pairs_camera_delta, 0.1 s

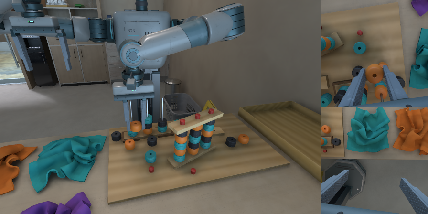R -416 -150 635, -1 87 49, -99 4 -10, 128. L -90 70 620, -2 88 48, -97 10 -22, 42. Base. Camera 495, 2 -87 -48

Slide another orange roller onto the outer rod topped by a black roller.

R: position x=+0 y=+0 z=+0 rotation rx=-0.1 ry=-0.1 rz=+0.1 | L: position x=+40 y=-63 z=+10 rotation rx=+0.6 ry=+0.1 rz=-0.2 grip=-10 | base forward=+0 left=+0 turn_left=+0.0
